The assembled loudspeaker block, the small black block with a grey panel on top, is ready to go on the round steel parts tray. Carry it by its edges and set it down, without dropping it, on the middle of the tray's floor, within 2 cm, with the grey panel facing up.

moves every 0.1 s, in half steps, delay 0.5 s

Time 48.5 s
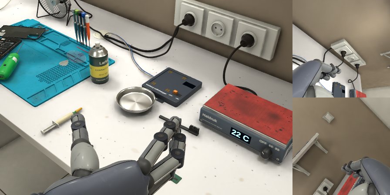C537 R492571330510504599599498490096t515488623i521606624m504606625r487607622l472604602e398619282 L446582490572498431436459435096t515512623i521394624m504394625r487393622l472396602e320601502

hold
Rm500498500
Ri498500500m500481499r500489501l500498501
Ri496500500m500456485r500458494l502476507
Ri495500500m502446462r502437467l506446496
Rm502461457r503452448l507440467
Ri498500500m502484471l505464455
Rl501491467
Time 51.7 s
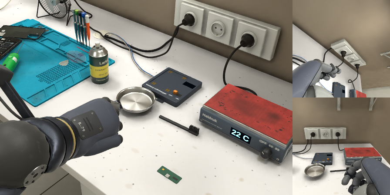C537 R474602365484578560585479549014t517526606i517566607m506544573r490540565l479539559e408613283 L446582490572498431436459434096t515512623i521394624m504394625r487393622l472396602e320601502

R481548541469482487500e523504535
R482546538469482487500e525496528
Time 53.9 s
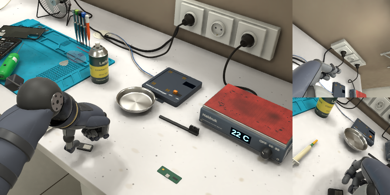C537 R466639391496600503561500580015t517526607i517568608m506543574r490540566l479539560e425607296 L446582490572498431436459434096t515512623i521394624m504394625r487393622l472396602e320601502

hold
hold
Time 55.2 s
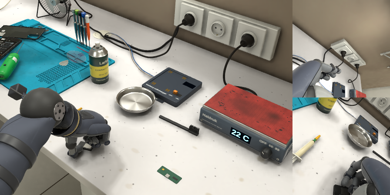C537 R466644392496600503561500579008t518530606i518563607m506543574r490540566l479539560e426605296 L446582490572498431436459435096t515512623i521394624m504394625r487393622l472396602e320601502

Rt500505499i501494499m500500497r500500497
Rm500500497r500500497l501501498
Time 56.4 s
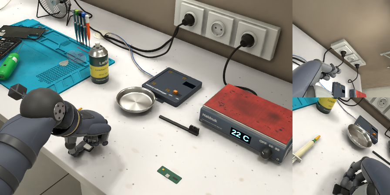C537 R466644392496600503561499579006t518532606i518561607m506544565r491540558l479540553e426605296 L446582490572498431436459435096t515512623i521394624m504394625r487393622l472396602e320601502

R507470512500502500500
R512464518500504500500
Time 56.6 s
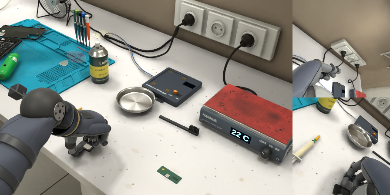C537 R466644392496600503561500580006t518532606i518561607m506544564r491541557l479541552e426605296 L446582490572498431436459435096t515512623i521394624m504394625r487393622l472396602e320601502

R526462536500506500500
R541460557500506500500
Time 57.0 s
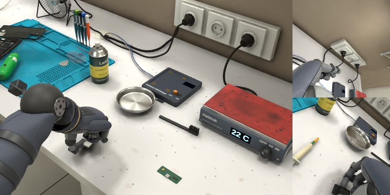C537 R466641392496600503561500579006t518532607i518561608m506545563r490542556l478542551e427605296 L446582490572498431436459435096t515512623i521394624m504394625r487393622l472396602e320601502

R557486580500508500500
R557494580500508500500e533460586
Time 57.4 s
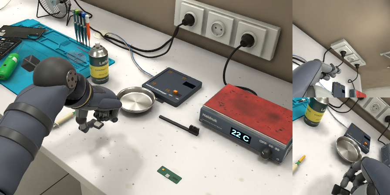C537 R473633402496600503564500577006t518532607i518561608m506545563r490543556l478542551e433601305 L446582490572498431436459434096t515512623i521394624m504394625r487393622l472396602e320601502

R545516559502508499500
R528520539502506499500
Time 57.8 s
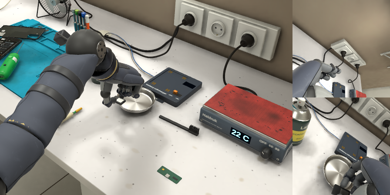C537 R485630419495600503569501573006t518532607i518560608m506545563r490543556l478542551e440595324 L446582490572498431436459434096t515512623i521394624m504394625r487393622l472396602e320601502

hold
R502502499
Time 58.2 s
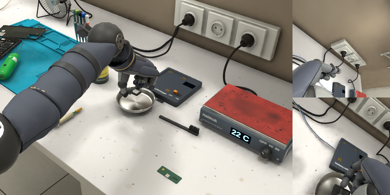C537 R493634431496600503572501569006t518532607i518560608m506545563r490543556l478542551e442589339 L446583490572498431436459434096t515512623i521394624m504394625r487393622l472396602e320601502

R503524495e501498494
R502524496e500498497
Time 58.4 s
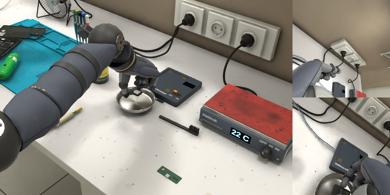C537 R493634431496600503573501569006t518532607i518560608m506545563r490543556l478542551e442589340 L446582490572498431436459435096t515512623i521394624m504394625r487393622l472396602e320601502

R500518500
R500512500
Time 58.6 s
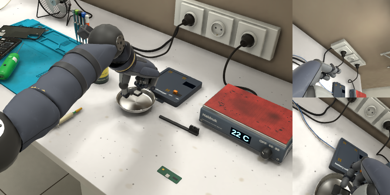C537 R494635431496600503573500569006t518532607i518560608m506545563r490543556l478542551e442589340 L446582490572498431436459435096t515512623i521394624m504394625r487393622l472396602e320601502

hold
hold
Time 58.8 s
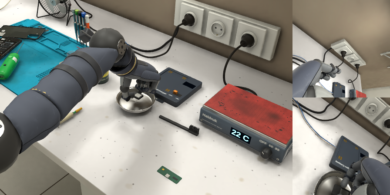C537 R494637430496600503573500569006t518532607i518560608m506545563r490543556l478542551e442589340 L446583490572498431436459435096t515512623i521394624m504394625r487393622l472396602e320601502

hold
R500504500t500503499i501496499
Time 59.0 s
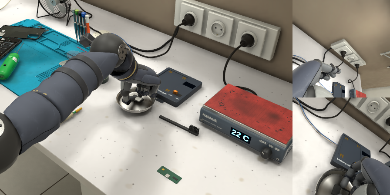C537 R494639430496600503573500569006t518532607i518560608m506545563r490543556l478542551e442589340 L446582490572498431436459435096t515512623i521394624m504394625r487393622l472396602e320600502

R500502500t500500501i500499500
Rt500498500i500501500
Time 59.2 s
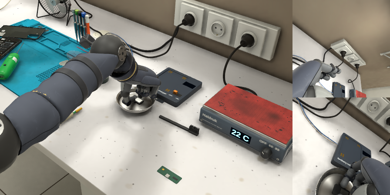C537 R494640430497600504573500569006t518532606i518561608m506545563r490543556l478542551e442589340 L446582490572498431436459434096t515512623i521394624m504394625r487393622l472396602e320600501

Rt500496501i499503499
hold
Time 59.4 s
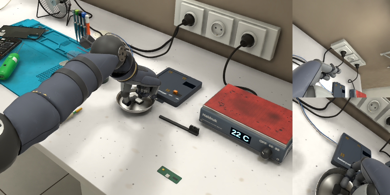C537 R494640430497600503573500569006t518532606i518561608m506545563r490543556l478542551e442589340 L446582490572498431436459434096t515512623i521394624m504394625r487393622l472396602e320600502

Rt500499500i500503500
R500496500
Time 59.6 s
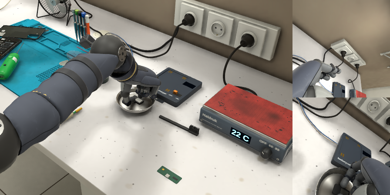C537 R494640430497600503573500569006t518532606i518561608m506545563r490543556l478542551e442589340 L446582490572498431436459435096t515512623i521394624m504394625r487393622l472396602e320600501

R500488500i500503501
R500478500
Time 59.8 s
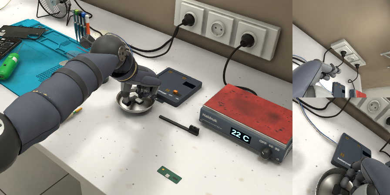C537 R494640430496600503573500569007t518531606i518561608m506545563r490543556l478542551e442589340 L446582490572498431436459435096t515512623i521394624m504394625r487393622l472396602e320600501

R497468497m500499504r500499502l500499501
R493454495505502493500m500499507r500498506l501498505
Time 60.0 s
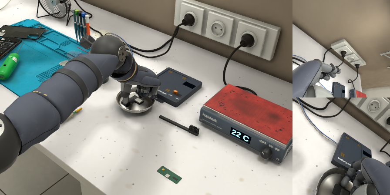C537 R494640430496600503573500569010t518529607i518563607m506545563r490543556l478542551e442589340 L446582490572498431436459435096t515512623i521394624m504394625r487393622l472396602e320600501

R487442490510502484500i500499500m500499507r500499504l500498504
R477428480514502476500m500500506r500497504l501498504
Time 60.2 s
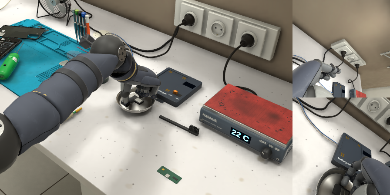C537 R494640430497600503573500569010t518529607i518564608m506545563r490543556l478542551e442589340 L446582490572498431436459435096t515512623i521394624m504394625r487393622l472396602e320600501

R465418472517500471500m500500504r500498504l501498503
R450424463519500469500l501499503e491514418
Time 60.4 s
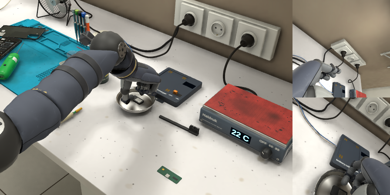C537 R494637430497600503573500569011t518529607i518566608m506544563r490543556l478542551e442588339 L446582490572498431436459435096t515512623i521394624m504394625r487393622l472396602e320600502

R445438460519502469500m500500502
R454458465517502473500r500501502l500500501
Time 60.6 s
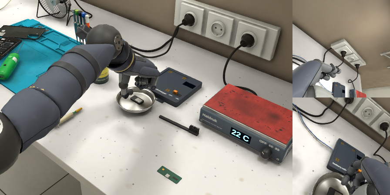C537 R493632430500600506573496568011t518529606i518566608m506543568r490541560l478540554e443587337 L446583490572498431436459435096t515512623i521394624m504394625r487393622l472396602e320600502

R467474475512502480500l500500501
R483492488505500491500
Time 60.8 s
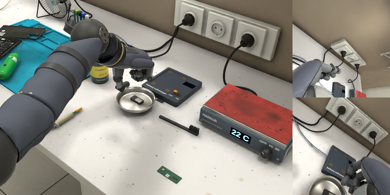C537 R491623427510599512572484567010t518529606i518565608m506543572r490540562l479539556e444586330 L446582490572498431436459435096t515512623i521394624m504394625r487393622l472396602e320600502

Rl500501501
R500502500
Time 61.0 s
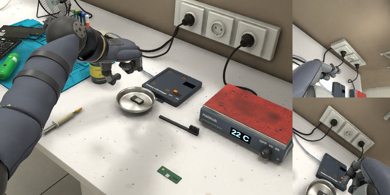C537 R486615423522596519570471565010t518529606i518565608m506543573r490539564l479538558e443587321 L446583490572498431436459435096t515512623i521394624m504394625r487393622l472396602e320601502

hold
hold
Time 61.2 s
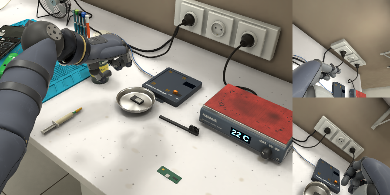C537 R481611420531592525567460563010t518529606i518565608m506543574r490540565l479538558e441590314 L446582490572498431436459435096t515512623i521394624m504394625r487393622l472396602e320601502

hold
hold
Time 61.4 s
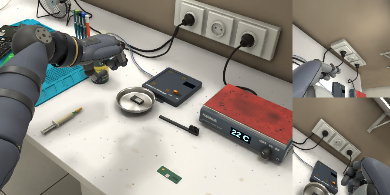C537 R480610419533591526566458562010t518529606i518565608m506543574r490540566l479538559e440591312 L446582490572498431436459435096t515512623i521394624m504394625r487393622l472396602e320601502

hold
hold
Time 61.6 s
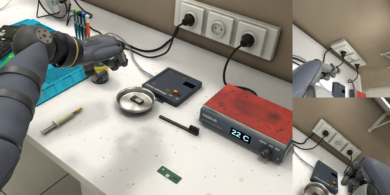C537 R480610419533591526566458562010t518529606i518565608m506543574r490540566l479539559e440591312 L446582490572498431436459435096t515512623i521394624m504394625r487393622l472396602e320601502

hold
hold
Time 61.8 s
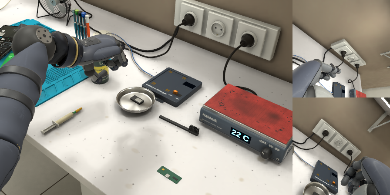C537 R480610419533591526566458562010t518529606i518565608m506543574r490540566l479539560e440591312 L446582490572498431436459435096t515512623i521394624m504394625r487393622l472396602e320601502

hold
hold
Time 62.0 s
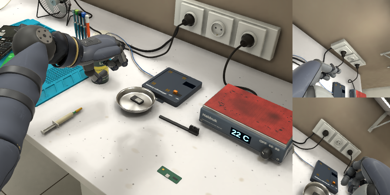C537 R480610419533591526566458562010t518529606i518565608m506543574r490540566l479539560e440591312 L446582490572498431436459435096t515512623i521394624m504394625r487393622l472396602e320601502

hold
hold
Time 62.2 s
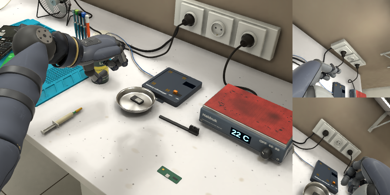C537 R480610419533591526566458562010t518529606i518565608m506543574r490540566l479539560e440591312 L446582490572498431436459435096t515512623i521394624m504394625r487393622l472396602e320601502

done
